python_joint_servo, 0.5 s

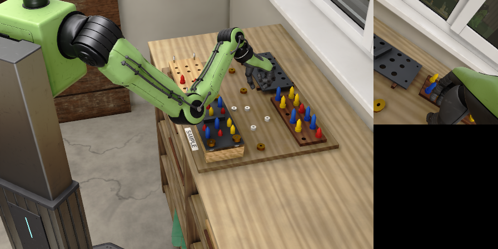R joints 26 27 91 -92 43, 572 -405 109, -1 0 -100, 65 -76 -1, 23, tips 15 28 124, 24 66 126, 7 66 125, -10 40 66. Torso joints 815. Base. Camera -806 -963 1060, 68 42 -60, 50 -86 -4
arm.servo_j([0.455, 0.474, 1.590, -1.597, 0.754])
arm.gripper.move(0.023)
arm.move_thumb(0.015, 0.028, 0.124)
arm.move_index(0.024, 0.066, 0.126)
arm.move_middle(0.007, 0.066, 0.125)
arm.move_ring(-0.010, 0.040, 0.066)
torso.move(0.815)
base.move(0.000, 0.000, 0.000)

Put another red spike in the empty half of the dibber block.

arm.servo_j([0.643, 0.589, 1.135, -1.400, 0.828])
